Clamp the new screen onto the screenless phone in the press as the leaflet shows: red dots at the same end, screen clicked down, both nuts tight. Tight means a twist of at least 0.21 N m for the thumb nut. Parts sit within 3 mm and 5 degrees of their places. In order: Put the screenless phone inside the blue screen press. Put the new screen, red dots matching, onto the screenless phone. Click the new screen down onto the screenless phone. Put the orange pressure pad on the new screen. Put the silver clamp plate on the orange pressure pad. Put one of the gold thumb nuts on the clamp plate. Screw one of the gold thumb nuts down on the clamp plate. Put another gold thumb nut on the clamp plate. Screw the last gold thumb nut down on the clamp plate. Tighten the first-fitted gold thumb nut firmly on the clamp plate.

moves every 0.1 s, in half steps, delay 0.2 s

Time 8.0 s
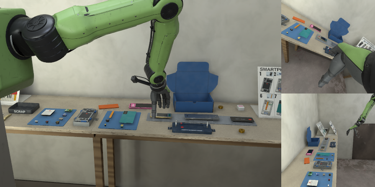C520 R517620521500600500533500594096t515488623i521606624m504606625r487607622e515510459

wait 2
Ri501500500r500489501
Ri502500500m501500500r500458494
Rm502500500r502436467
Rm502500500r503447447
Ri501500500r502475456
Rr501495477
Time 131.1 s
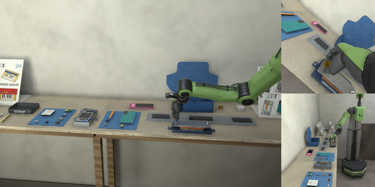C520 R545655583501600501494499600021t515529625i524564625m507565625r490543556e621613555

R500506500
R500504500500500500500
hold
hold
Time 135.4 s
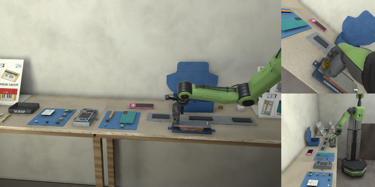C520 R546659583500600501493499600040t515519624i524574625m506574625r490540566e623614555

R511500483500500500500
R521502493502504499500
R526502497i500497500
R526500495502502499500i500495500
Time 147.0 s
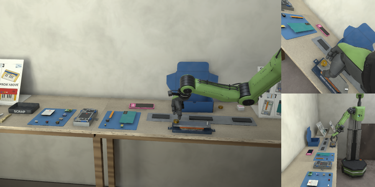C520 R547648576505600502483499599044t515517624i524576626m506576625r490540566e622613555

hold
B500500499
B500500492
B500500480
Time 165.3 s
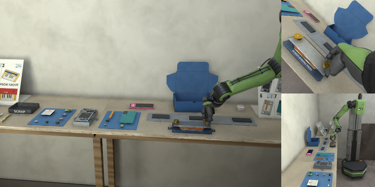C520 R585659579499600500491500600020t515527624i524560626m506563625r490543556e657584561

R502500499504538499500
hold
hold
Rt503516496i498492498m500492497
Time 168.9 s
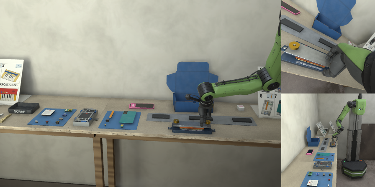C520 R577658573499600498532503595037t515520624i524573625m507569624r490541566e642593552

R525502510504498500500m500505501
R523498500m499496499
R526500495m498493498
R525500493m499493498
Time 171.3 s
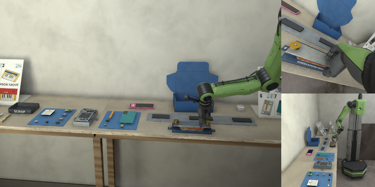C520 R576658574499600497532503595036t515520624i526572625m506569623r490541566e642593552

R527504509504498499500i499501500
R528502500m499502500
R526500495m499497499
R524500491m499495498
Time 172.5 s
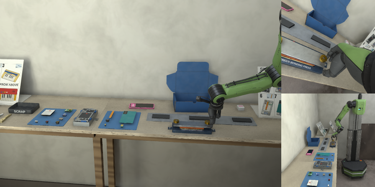C520 R590659572499600499532501595041t515519624i524578626m507574625r490541566e654591553

R469498492496500501500
R465498498
R459498505
R452500509i504496500
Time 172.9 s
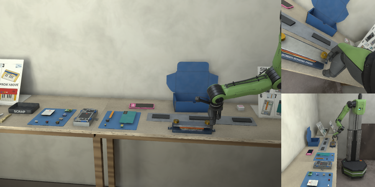C520 R588659569500600497534502594039t515519624i521573625m507574625r490541566e651593551

R447498513i506500501
R458502518i504507502m501502500
R466506523i503507501m501507502
R477508525i500505500m502511503
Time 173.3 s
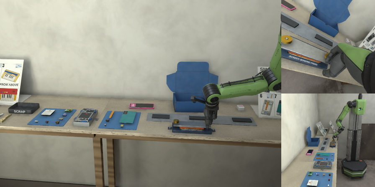C520 R581658569500600497534503594033t515519624i524568625m505567623r490541566e645594551

R490508525503496501500i499503500m502513504
R501508525m502515504
R515508522504498499500m501514504
R521504516
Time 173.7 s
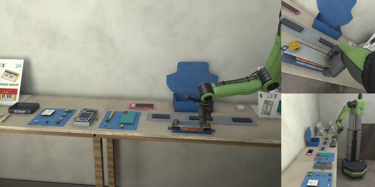C520 R577658573499600497532503595036t515520624i524574625m506568623r490541566e642594551

R515500507502500499500m499502500
Rm499495499
Rm499493498
hold
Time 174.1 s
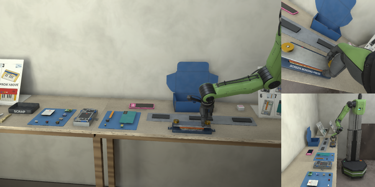C520 R580659577500600499532501595043t515520624i524574625m507581627r490541566e644592553

R498500501m499494499
Rm499494499
R506498498m499494499
R516500496m500494499
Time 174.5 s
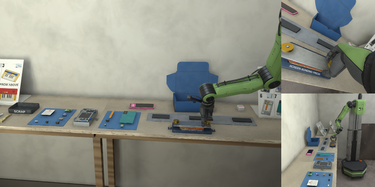C520 R580659577500600499532501595041t515519624i524574625m507577626r490541566e644592553

R525500493502500499500
R530500489m499493498
R531500486500500500500
R527500488m499492498
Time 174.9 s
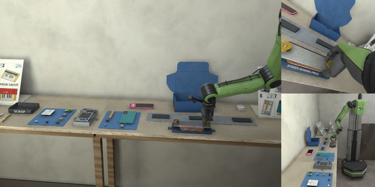C520 R583659577500600500531500595041t515519624i524574625m507577626r490541566e648591554

R524500485
R521500482i499496500m500498500
R515500477498502501500i499495500m500503501
R505500475496502501500i499493499m501505501
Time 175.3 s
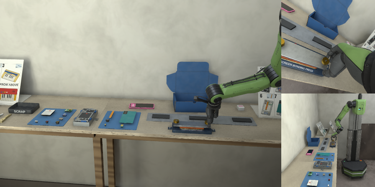C520 R588659575500600500531500595039t515519624i525578626m506570624r490541566e651591554

R495500474496502500500i499492499
R482498479496502500500i499491499
R472498487i500491499
R464498496
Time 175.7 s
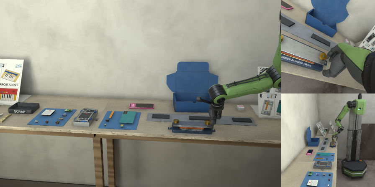C520 R589659570500600498533502594041t515519624i523577626m507574625r490541566e652592552

R460498502499498503500i501493499
R454500509i504495499
R452500514499496503500
R463504516i504508502
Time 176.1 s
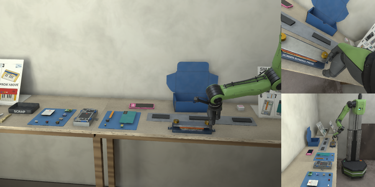C520 R585659569499600496534503594035t515519624i520564623m507574625r490541566e648594551

R463502520i503510502
R469506524501494502500i501507501m503509503
R480510527i499504501m502511504
R493508528503496501500m502514505
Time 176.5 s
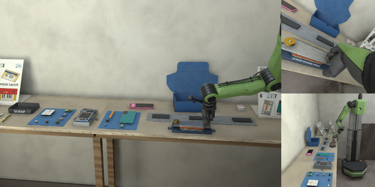C520 R579658571499600497534503594034t515520624i525571625m505565622r490541566e643594551

R511506530504498499500m501514504
R527506533506498498500m501512503
R534502524506498500500m500505501
R537500508504498500500m499497499
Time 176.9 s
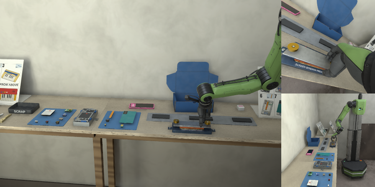C520 R578659577500600499532501595042t515520624i524574626m507579626r490541566e643592553

R531498497m499493498
R518494496502500499500
R506494498
hold
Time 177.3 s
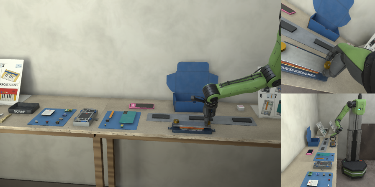C520 R585659579500600502531498595041t515519624i524574626m507576626r490541566e649590555

hold
hold
hold
hold
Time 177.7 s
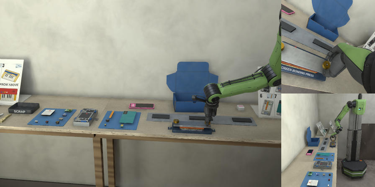C520 R585659579500600502531498595040t515519624i524574626m507575625r490541566e649590555

hold
R497500499
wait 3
R501504502496468501500t500502500i500498500m500499500
R501508502494434500500t501508499i500495499m500496499r500500499
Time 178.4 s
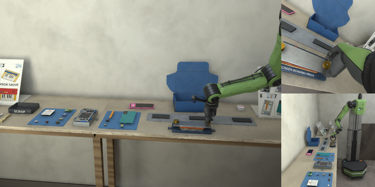C520 R585659579500600502531498595040t515519624i524574626m507575625r490541566e649590555

R503506501494416500500t500502500i500498500m500499500r500499500
R500502500496414501500t500499500i500501500
R499500498498414501500r500500501
R499500498500416500500
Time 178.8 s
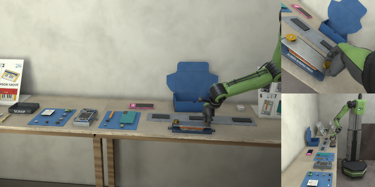C520 R585660579500600499494501600032t516524624i524571625m507572625r490540565e656585560

R499500498501416502500
R499500498501416502500
R502500499501416504500
R502500499502420506500
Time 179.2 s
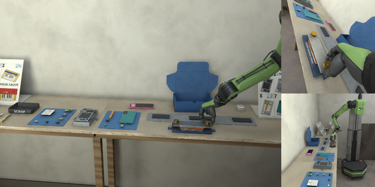C520 R585660579501600499432501573038t515521624i524573626m507573625r490540566e664570571

R500500500501450504500
R499498498501482502500
hold
hold
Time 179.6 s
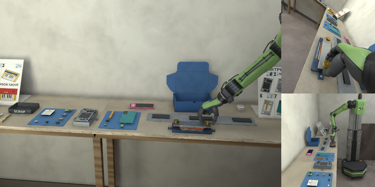C520 R585660579498600501407498536038t515521624i524573626m507573625r490540566e664563576

Rt500504500i500495500m500496500
Rt500505500i500494500m500495500
Ri500494500
Rt500504500i500494500m500495500
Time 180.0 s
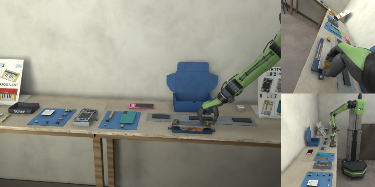C520 R585660579498600501407498536034t515522624i524571626m507572625r490540566e664563576

Rt500504500i500494500m500495500
Ri500494500m500495500
Rt500499500i500498500m499500500
Rt501513496i499493497m499494497r500500498
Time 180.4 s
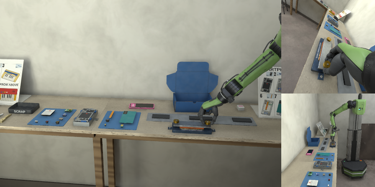C520 R585660579498600501407498536024t515526624i524564626m507566625r490540566e664563576

R500500500t503527491i498487495m499488495r500500497
Rt504536485i497482493m499484493
R500500500500504500500t504534486r500500497
R498500501499526498500t504534486i497482494m500483493r500500497
R498500501497550497500
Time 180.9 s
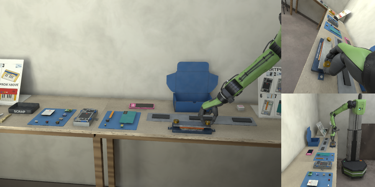C520 R585660579498600501407498536020t515529624i524562625m505565625r490540564e664563576

R498500501497564497500t504534485r500500497
R499500503499568496500t507535485i496484494
R501500502499568498500
R503500501499568498500t512535485i496486494m498482492r500501497
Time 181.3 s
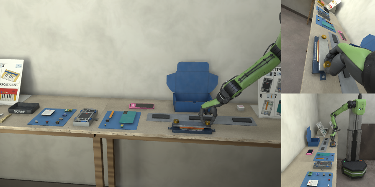C520 R585660578500600499421500561019t511528624i525560625m507565625r490540561e664568573

R503500501499568498500
R503500501499564498500t516535485m498481491
R504500500500542500500r500501499
Rt519535484
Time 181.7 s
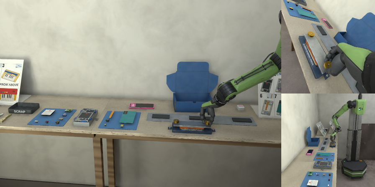C520 R584660578500600498458502591018t507529623i525559625m507565625r490541557e662578566

hold
Rt520535484m498480491r500501499
Rt516527490i497489496m498485494
Rt506509498i499496499m500495498r499500500
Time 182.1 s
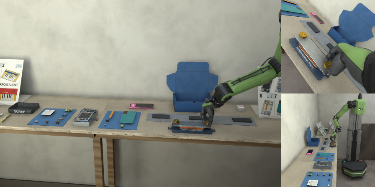C520 R584660578499600498475502597018t506530623i525559625m507566625r490542556e660581563

R504500500501500497500t499499500i500501500m501501500r500499501
R504500500501498497500t499498500i499502500m501502500
R504500500500492500500t500497500i499503500m501503500
R504502500500466500500t500496500i499503500m501504500
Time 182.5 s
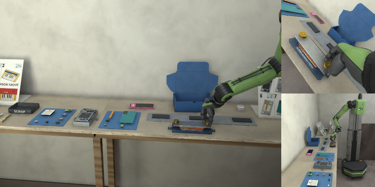C520 R584660578500600498475502597020t506528623i526559625m507567625r490542556e660581563

R503502501500436500500t505492501i500511500m500508500r500499504
R502500499501416502500t506494501i499512499m499504500r500499505
R501500497501410502500t507497501i498510500r500499506
R501500497503410503500i498503500r500499506
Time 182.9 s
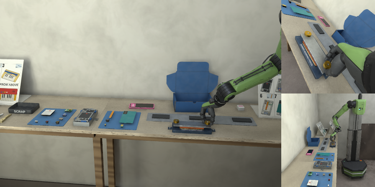C520 R585660579501600499447501584034t508522624i525568625m507573625r490541558e663573569

R502500499504418505500t503500500i499499500
R502498499501448504500i500498500
R500498500499480503500
hold
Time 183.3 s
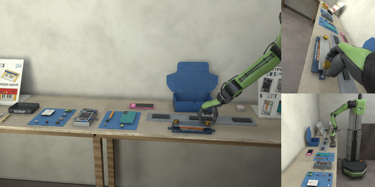C520 R585660579499600501408498539038t514520624i524574625m506573625r490540565e664563576

R499500498500500500500
R499500498
hold
Rt500504500i500496500m500496500
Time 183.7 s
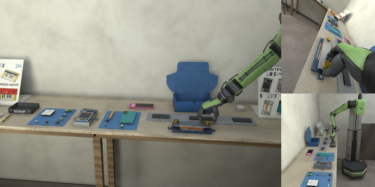C520 R585660579498600501406498535038t515520624i524573625m506573625r490540566e664563576

Rm500495500
Rt500504500i500495500m500495500
Rt500504500i500495500m500495500
Rt500504500m500495500
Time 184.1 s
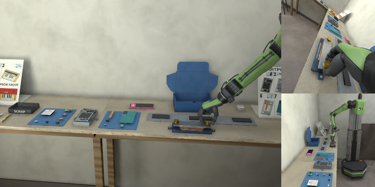C520 R585660579498600501407498535030t515524624i524569625m506569625r490540566e664563576

Rt500504500i500495500m500495500
Rt500499500i500495500m500494500
Ri500495500m500500499
Rt501514497i499495498m500493497r500500499
Rt503529491i498490496m499488494r500500497
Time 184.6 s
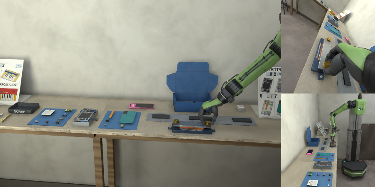C520 R585660579498600501407498536024t515525625i524565626m506565626r490540566e664563576

R502500499500504500500t504533488i498487495m499485494
R500500500499524498500t503526491i498489496m499488495r500500497
R497500499499544496500i498487496m500487495r500500497
R497500499497556497500t505529489i497486495m500486494
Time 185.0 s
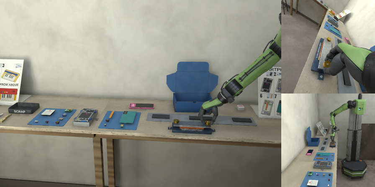C520 R585660579498600500407498536021t514528624i524564625m506564625r490540563e664563576

R498500501497558499500t508532487i497485495m500483493r500500497
R500500500499558498500t512536485i497485495m499481492r500501497
R501500502499556498500
R503500503499536498500i498488495m497480490r500501498
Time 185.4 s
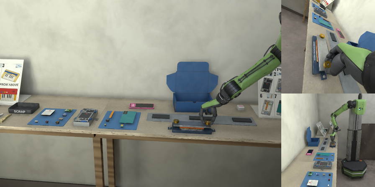C520 R585660578500600499429501570020t508528624i524561624m508565625r490540560e664571570

Rm497479490r500501498
hold
Rt512536484i498490496r500501499
R505500502501506497500
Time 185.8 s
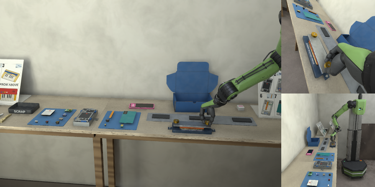C520 R584660578500600498444501583018t511528624i524558624m505565626r490541557e663575568

R506500504499530498500
R506500504500550500500
R505500502500540500500
hold
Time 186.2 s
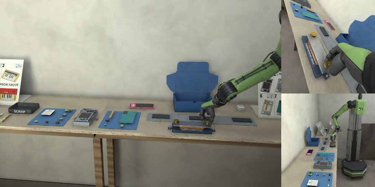C520 R584660578500600498451502587018t511529624i524559624m505566626r490542556e662576567

Rt515534484i496488495r500501500
hold
Rt512527490i497491497m501483493
Rt504510498i499497499m501494498
Rt500499500i500501500m500501500r500499500
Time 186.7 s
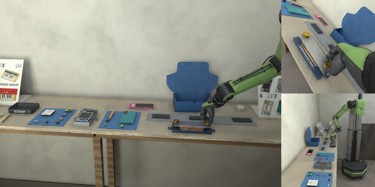C520 R584660578499600498466502594018t509529623i525559624m504565626r490543556e661580564

Rt500498500i500502500m500502500
Rt501497500i500503500m499503500
Rt501497500i500504500m499504500
Rt503489500i500513500m501511499r500499504
Rt504491500i499515500m501508499r500499505
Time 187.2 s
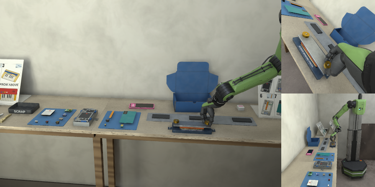C520 R585660579500600498467502594024t509526624i525563625m504567626r490542556e661580564

Rt504494500i498512500m503506499r500499505
Rt503499501i499504501m502501500r500499506
R500498500i499499500r500499505
R502488499i500498500
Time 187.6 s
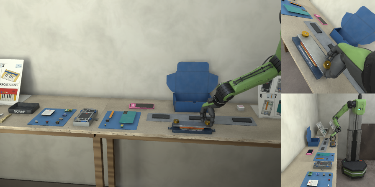C520 R585660579500600498467502594045t513517624i524578625m505577625r490541561e661580564

R502476499503500501500t501500500r500500502
R499464498503500503500
R499460498504500505500
R499472498503500503500
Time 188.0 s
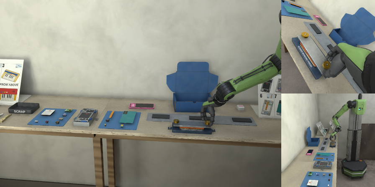C520 R585658579499600499467501594044t514517625i524576625m506577625r490540565e661578566

hold
hold
hold
B501500500
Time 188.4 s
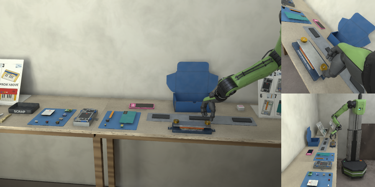C520 R585652578497600501467498594044t515517625i524576625m506577625r490540566e661574569

B509500496
B524500490
B540499483
B551499479
